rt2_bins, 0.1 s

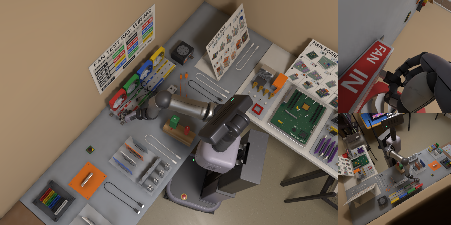R 605 -146 851, 84 -37 -40, 42 91 5, 1, tips 13 31 88, 15 52 92, 5 38 52, -9 37 46. Base. Camera 221 376 2443, 7 -36 -93, -95 -30 5

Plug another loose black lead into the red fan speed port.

0 127 128 129 128 128 128 255 128 128 129 128 128 128 128 128 128 128 128 128 128 128 128
